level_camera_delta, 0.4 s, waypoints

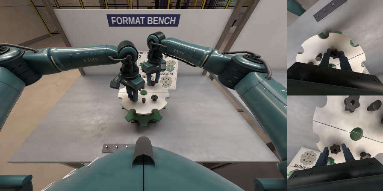R 52 328 435, 0 100 0, -86 0 -51, 42. L -52 330 319, 0 100 0, -72 0 69, 28. Base. Head 0 45. Camera 542, 0 71 71, 100 0 0

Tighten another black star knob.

R500500500500500500460 L500500500500500500514 B500500500 E500499
